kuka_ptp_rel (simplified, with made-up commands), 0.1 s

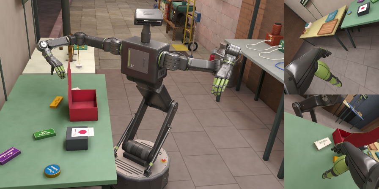R joints 87 87 -89 75 125 -101 -109, 324 -518 133, 0 0 -100, -16 99 0, 88, tips 15 -5 125, 21 98 126, 4 99 125, -12 99 122, -28 100 105. L joints 102 130 -60 107 108 -95 -18, 155 568 302, 0 0 -100, -100 0 0, 96, tips 15 12 123, 21 -106 124, 4 -106 125, -13 -107 122, -28 -104 102. Torso joints 381. Base. Camera 1600 973 964, -76 -47 -45, -55 83 6

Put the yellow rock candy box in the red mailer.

R: PTP_REL {A1 -0.71, A2 -3.17, A3 0.11, A4 -1.06, A5 -0.14, A6 0.46, A7 -0.41}
R: GRIP(70.5)
R: SET_thumb({thumb_x 0.1, thumb_y 3.8, thumb_z 0.3})
R: SET_index({index_x -0.1, index_y -3.8, index_z 0.2})
R: SET_middle({middle_x 0.0, middle_y -4.1, middle_z 0.0})
R: SET_ring({ring_x 0.0, ring_y -3.6, ring_z 0.0})
R: SET_little({little_x 0.4, little_y -3.3, little_z 0.8})
